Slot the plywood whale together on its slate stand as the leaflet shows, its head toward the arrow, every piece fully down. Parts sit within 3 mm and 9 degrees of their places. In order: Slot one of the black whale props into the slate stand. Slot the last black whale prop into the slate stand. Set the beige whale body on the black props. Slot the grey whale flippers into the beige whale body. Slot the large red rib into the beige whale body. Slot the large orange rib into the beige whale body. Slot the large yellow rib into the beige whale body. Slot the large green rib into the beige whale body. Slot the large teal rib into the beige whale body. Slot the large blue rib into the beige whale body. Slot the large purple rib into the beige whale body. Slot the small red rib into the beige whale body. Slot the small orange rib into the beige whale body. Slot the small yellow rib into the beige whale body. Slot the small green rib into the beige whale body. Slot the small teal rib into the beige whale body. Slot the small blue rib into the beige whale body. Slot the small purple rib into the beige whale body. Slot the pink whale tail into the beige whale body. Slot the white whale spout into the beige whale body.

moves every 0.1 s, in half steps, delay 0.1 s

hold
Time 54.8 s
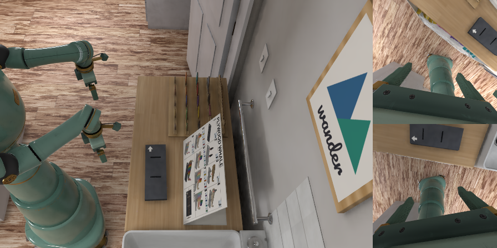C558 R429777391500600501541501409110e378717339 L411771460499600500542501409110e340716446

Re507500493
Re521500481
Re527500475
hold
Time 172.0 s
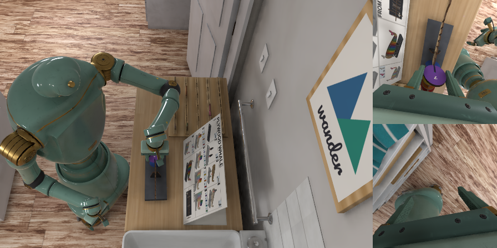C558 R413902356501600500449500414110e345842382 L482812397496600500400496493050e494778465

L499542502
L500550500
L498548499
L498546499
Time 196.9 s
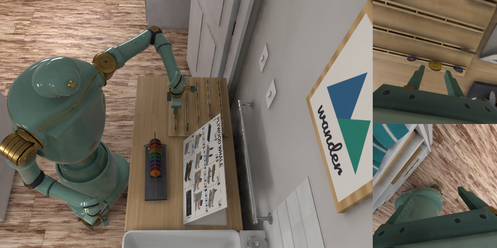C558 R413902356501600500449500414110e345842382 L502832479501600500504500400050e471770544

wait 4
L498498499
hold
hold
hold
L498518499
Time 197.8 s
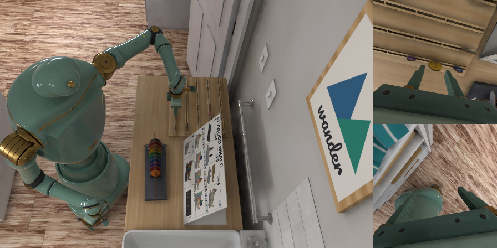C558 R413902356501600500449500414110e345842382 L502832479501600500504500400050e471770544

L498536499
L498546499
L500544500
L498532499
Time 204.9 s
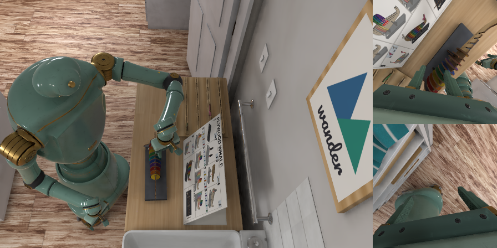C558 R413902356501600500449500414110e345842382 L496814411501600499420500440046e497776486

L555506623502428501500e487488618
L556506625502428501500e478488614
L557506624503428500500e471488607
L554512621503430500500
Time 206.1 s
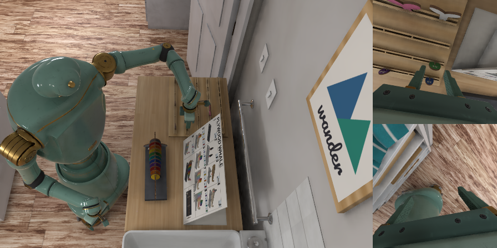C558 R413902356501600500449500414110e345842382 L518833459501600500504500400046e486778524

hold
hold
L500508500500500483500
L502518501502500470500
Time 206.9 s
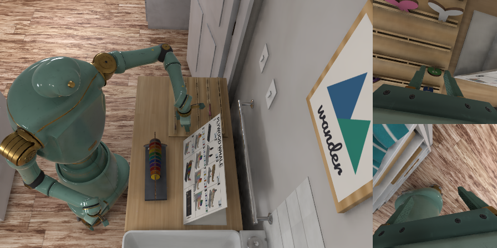C558 R413902356501600500449500414110e345842382 L519841459516599501504500400046e484781526

L497510500
L498502499500500500492
L500500500
L500498500500500500492
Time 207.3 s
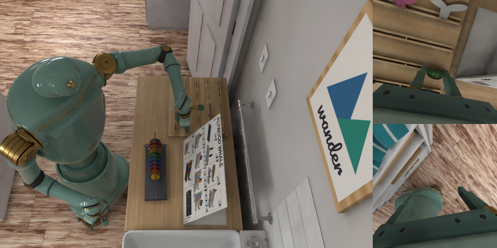C558 R413902356501600500449500414110e345842382 L519843459517599501504500400038e484783526

hold
L500498500500500500492
hold
L500496500
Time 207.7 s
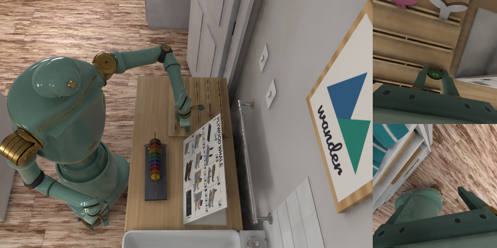C558 R413902356501600500449500414110e345842382 L519843459517599501504500400035e484782526

L499476502
L499452502
L500426500
L500410497
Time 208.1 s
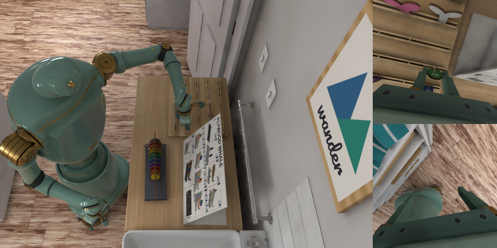C558 R413902356501600500449500414110e345842382 L519837459517599501504500400035e484781527

L497400493500504500500
L493404483500510500500
L478430448502528501500
L465456411502548501500
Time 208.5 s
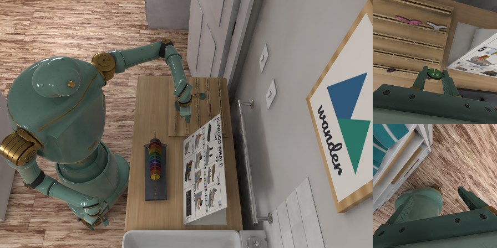C558 R413902356501600500449500414110e345842382 L518817456517598499499499400035e486774526

L454476389502560501500
L450486384500564500500
L448488383499564502500
L447488381499566502500
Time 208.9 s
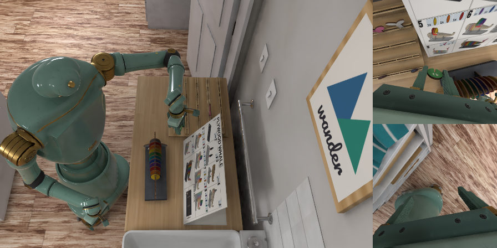C558 R413902356501600500449500414110e345842382 L508812433515599494456501410035e493773510

L447490381497566500500e517518392
L447490381498564499500e509522391
L448490383498564499500e501518388
L447488381498564499500e492516387
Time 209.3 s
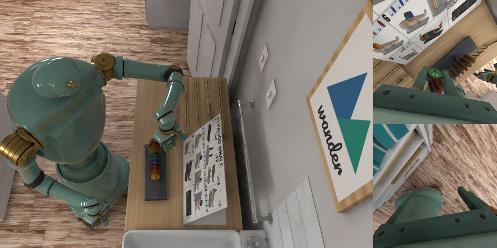C558 R413902356501600500449500414110e345842382 L496810408510599488420501440035e497776487

L447490381497566500500e483516385
L450494391497562500500e476516392
L461508416498548499500e473524417
L474522443498532499500
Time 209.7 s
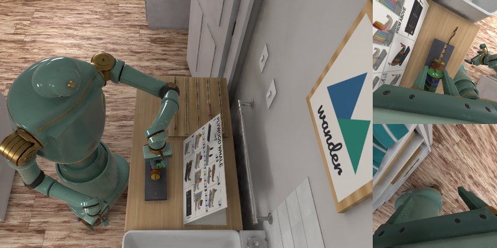C558 R413902355501600500449500414110e345842382 L485809383503599485401501485035e492780459

L486526471498516499500
L497522490
L500512500
hold
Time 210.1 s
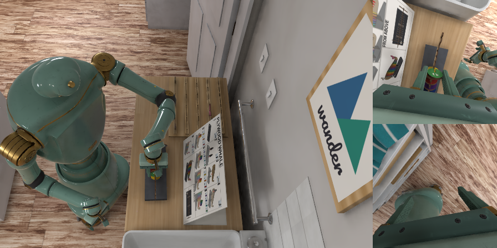C558 R413902356501600500449500414110e345842382 L483814379502599484400501492035e490784456

hold
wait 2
L500510500498502499500
L500522500497502498500
L500528500
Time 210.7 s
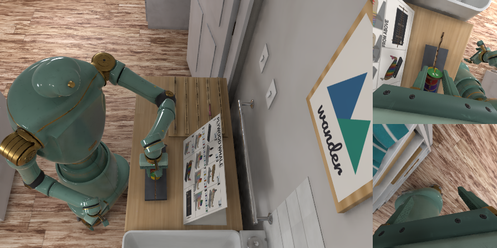C558 R413902356501600500449500414110e345842382 L483815379503599484400501493035e490785456

L500528500
L500534500
L497542500e488538504
L499546502
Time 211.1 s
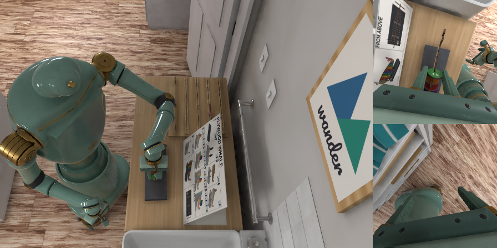C558 R413902356501600500449500414110e345842382 L483821379503598483400502493035e489790457

L500542500
L500530500
L498518499
L499508502
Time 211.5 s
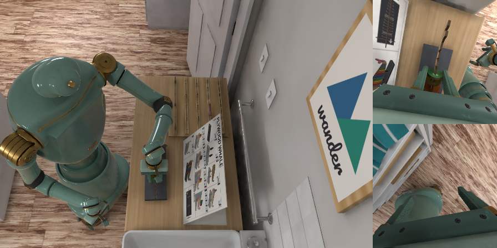C558 R413902356501600500449500414110e345842382 L483830379503599483400502493035e486797458

L499502502
hold
hold
L500498500500500500514
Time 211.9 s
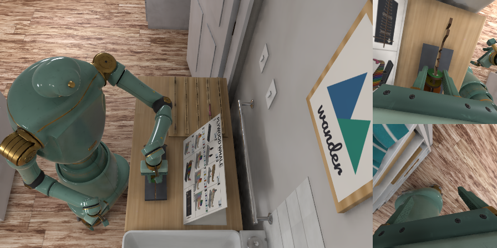C558 R413902356501600500449500414110e345842382 L483831379503599483400502493035e486797458

L500498500500500500510
hold
hold
L500488500
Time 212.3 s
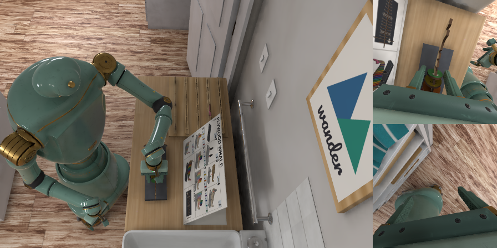C558 R413902356501600500449500414110e345842382 L483831379503599483400502493045e486797458

L500464500
L499440504
L501420513500498500500
L504424542503488500503
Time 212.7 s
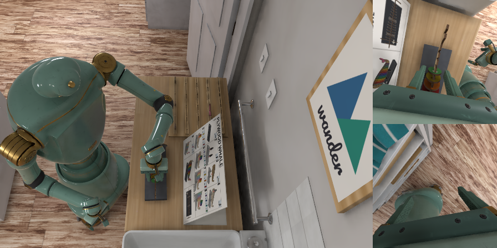C558 R413902356501600500449500414110e345842382 L483822380503598483400502493045e489789458

L508452582504476501500e533458568
L512478614503468502494e530476600
L513496627503466502500e523482617
L514502632505464503500e514480622
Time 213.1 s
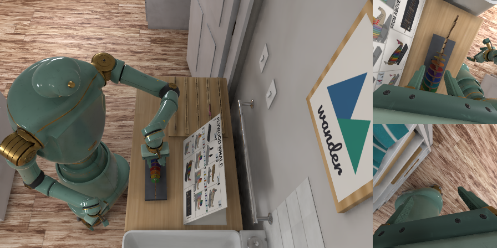C558 R413902356501600500449500414110e345842382 L485813394506599484402502479042e494783470

L511504630507464505500e504482623
L512504629507464505500e494482623
L512504631505464503500e480480628
L512504631505464503500e469480627
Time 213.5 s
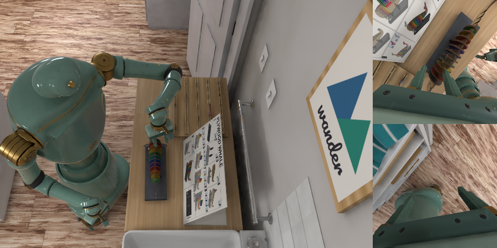C558 R413902355501600500449500414110e345842382 L488814421508599488411502454042e496780496

L512504631505464503500e455478625
L512504629507464505500e445478623
L512504631505462503500
L511504633504462505500
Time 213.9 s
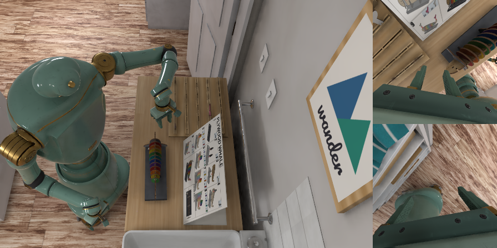C558 R413902356501600500449500414110e345842382 L491814448508599492426501433042e487775523

L511504633504462505500
L512502629504464505500
L512502629503464502500
L512502629503464502500
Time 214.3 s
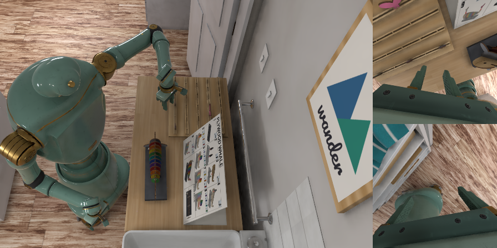C558 R413902356501600500449500414110e345842382 L494815475506600496446500416042e468766546

L512502629502464504500
L512502629502464504500e405460538
L513502627502464504500e418472525
L513504624502464504500e431478517
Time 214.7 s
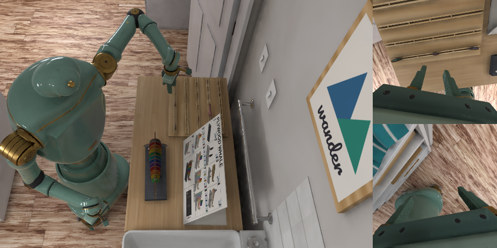C558 R413902356501600500449500414110e345842382 L497816506504600499473500404042e443754559

L511504626502464504500e443482511
L510522615500466503500e461492507
L509554595500474503500e479504505
L507572563502482501500e498516503
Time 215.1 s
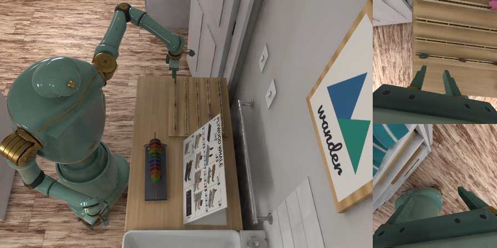C558 R413902356501600500449500414110e345842382 L499820531501600499498499400042e434752560

L504574530
L500558507
L498536496
L498518496
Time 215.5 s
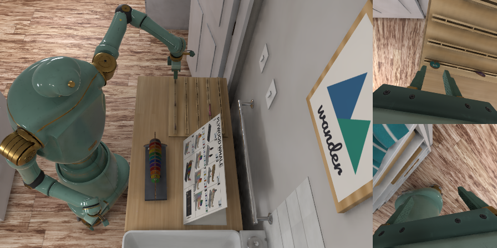C558 R413902356501600500449500414110e345842382 L500832537501600499504499400042e435754561

hold
L500502500
L501500498
hold
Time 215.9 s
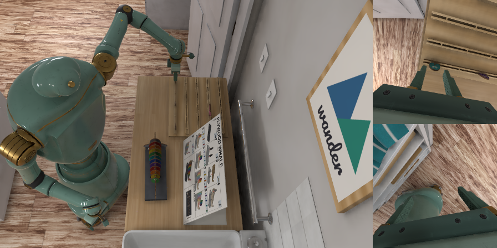C558 R413902356501600500449500414110e345842382 L500835537501600500503500400042e436755561

hold
L499514502
L499530502
L499538502502500501500
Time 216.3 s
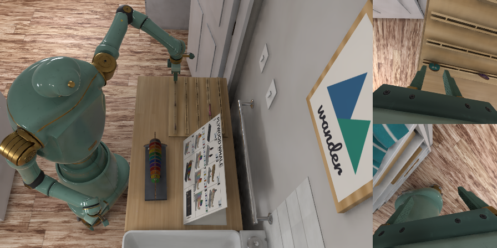C558 R413902356501600500449500414110e345842382 L500837537501600500503500400042e437755560

L499536502
L500526500
L500514500
hold
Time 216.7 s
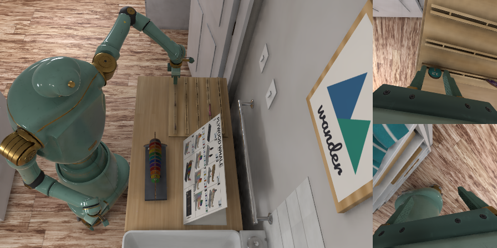C558 R413902356501600500449500414110e345842382 L500843537500600500504500400042e439756560

L498500499500500500492
hold
hold
L500500500500500500492
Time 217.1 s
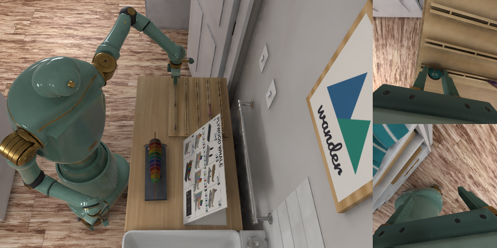C558 R413902356501600500449500414110e345842382 L500844537500600500503500400034e440757560

hold
hold
L500496500
L500476500498500499492
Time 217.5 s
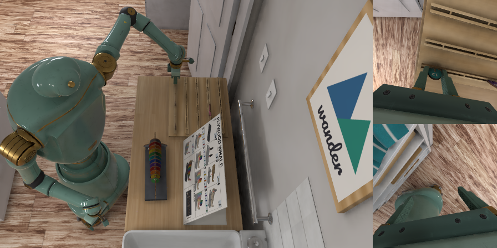C558 R413902356501600500449500414110e345842382 L500844537500600500503500400031e440757560

L500452500e480492503
L500424500e472488505
L500408500e476484503
L500402500e480480501
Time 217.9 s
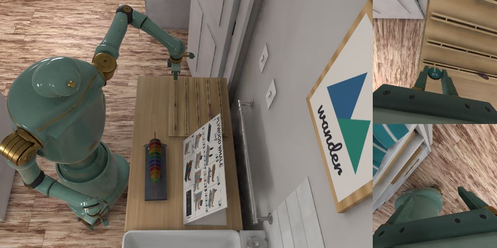C558 R413902356501600500449500414110e345842382 L500832537501600500503500400031e436755560

L499400494e487478498
L498414469502508501500e497484498
L495430438502516501500
L491460403500526503500
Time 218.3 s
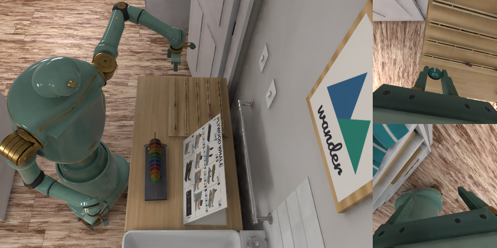C558 R413902356501600500449500414110e345842382 L500812530502600501498501400031e434750560

L487486383499532502500
L487498373499536502500e568524487
L486500370499536502500
L486500370499536502500
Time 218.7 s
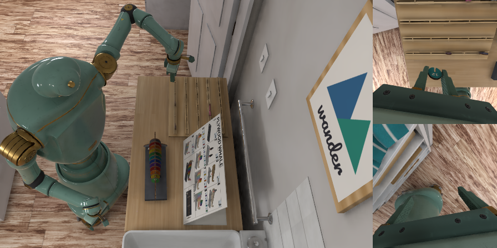C558 R413902356501600500449500414110e345842382 L497810505501600501474501404031e447754557

L486500370497536500500
L486500370497536500500
L485500372500534500500
L485498372500534500500e611572405
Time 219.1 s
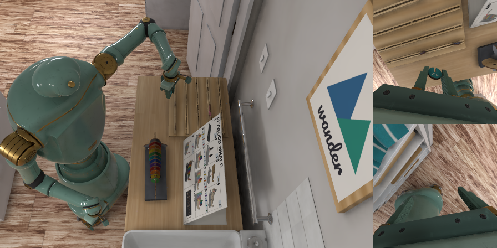C558 R413902356501600500449500414110e345842382 L494810478501600500450501413031e470767545

L486498370500536500500
L488498371500536500500
L487500373498534499500
L485498372497534500500
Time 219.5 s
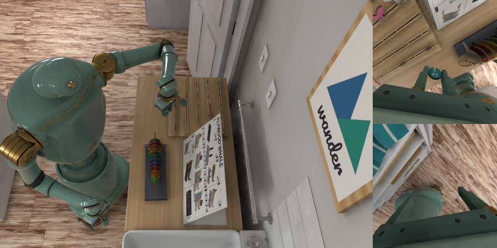C558 R413902356501600500449500414110e345842382 L492810454501600501432501427031e485775526

L487498373497534500500
L487500373497536500500
L487500373498536499500e525492375
L489500374498534499500e512490379
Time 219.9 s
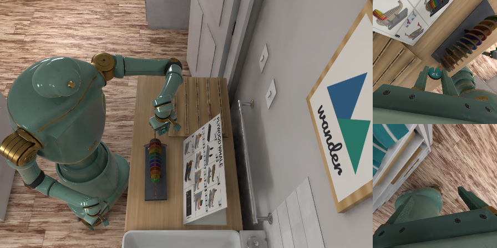C558 R413902356501600500449500414110e345842382 L488809424500600501414501449031e497776492

L487500373497534500500e500502375
L486500370497536500500e487514373
L488500371496534499500e477512376
L490500373496534499500e468500382
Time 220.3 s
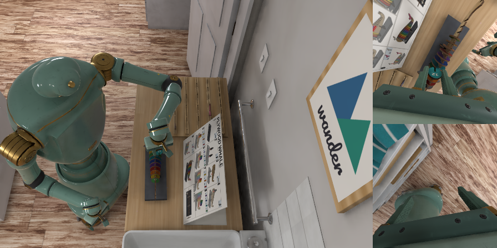C558 R413902356501600500449500414110e345842382 L486809400500600501405501470031e496776471

L489504380497534498500e459502388
L491516405497526498500
L493530437497516500500
L500530468497508500500
